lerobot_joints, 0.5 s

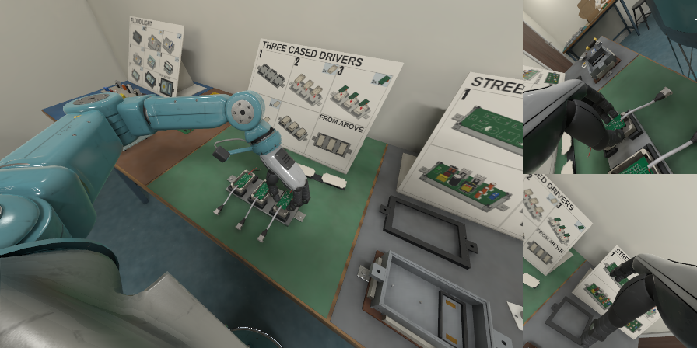R joints 144 30 -87 96 -88 94 -114, 535 -112 333, 0 0 -100, 100 0 0, 96, tips 15 -12 123, 21 106 124, 4 106 125. L joints 89 57 -75 120 104 -62 -31, 435 134 46, -3 -4 -100, -1 100 -4, 21, tips 15 -28 124, 21 -64 125, 4 -64 125. Torso joints 161. Base. Camera 201 44 411, 56 37 -74, 56 -83 0
{"right_j1.pos": 144.2, "right_j2.pos": 30.5, "right_j3.pos": -86.9, "right_j4.pos": 96.4, "right_j5.pos": -88.3, "right_j6.pos": 93.7, "right_j7.pos": -114.0, "right_grip.pos": 100, "right_thumb_x.pos": 15.0, "right_thumb_y.pos": -12.0, "right_thumb_z.pos": 123.1, "right_index_x.pos": 21.2, "right_index_y.pos": 105.6, "right_index_z.pos": 124.3, "right_middle_x.pos": 4.0, "right_middle_y.pos": 106.3, "right_middle_z.pos": 125.3, "left_j1.pos": 89.4, "left_j2.pos": 57.0, "left_j3.pos": -74.8, "left_j4.pos": 120.3, "left_j5.pos": 104.1, "left_j6.pos": -61.8, "left_j7.pos": -31.2, "left_grip.pos": 22, "left_thumb_x.pos": 14.9, "left_thumb_y.pos": -28.0, "left_thumb_z.pos": 123.8, "left_index_x.pos": 21.1, "left_index_y.pos": -63.7, "left_index_z.pos": 125.5, "left_middle_x.pos": 4.1, "left_middle_y.pos": -64.4, "left_middle_z.pos": 125.1, "t1.pos": 161.3, "forward.pos": 0.0, "left.pos": 0.0, "turn_left.pos": 0.0}

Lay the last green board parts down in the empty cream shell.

{"right_j1.pos": 144.2, "right_j2.pos": 30.5, "right_j3.pos": -86.9, "right_j4.pos": 96.4, "right_j5.pos": -88.3, "right_j6.pos": 93.7, "right_j7.pos": -114.0, "right_grip.pos": 100, "right_thumb_x.pos": 15.0, "right_thumb_y.pos": -12.0, "right_thumb_z.pos": 123.1, "right_index_x.pos": 21.2, "right_index_y.pos": 105.6, "right_index_z.pos": 124.3, "right_middle_x.pos": 4.0, "right_middle_y.pos": 106.3, "right_middle_z.pos": 125.3, "left_j1.pos": 89.0, "left_j2.pos": 57.0, "left_j3.pos": -74.8, "left_j4.pos": 120.0, "left_j5.pos": 104.4, "left_j6.pos": -61.6, "left_j7.pos": -31.7, "left_grip.pos": 20, "left_thumb_x.pos": 14.9, "left_thumb_y.pos": -29.0, "left_thumb_z.pos": 123.8, "left_index_x.pos": 21.1, "left_index_y.pos": -62.7, "left_index_z.pos": 125.5, "left_middle_x.pos": 4.1, "left_middle_y.pos": -65.3, "left_middle_z.pos": 125.0, "t1.pos": 161.3, "forward.pos": 0.0, "left.pos": 0.0, "turn_left.pos": 0.0}
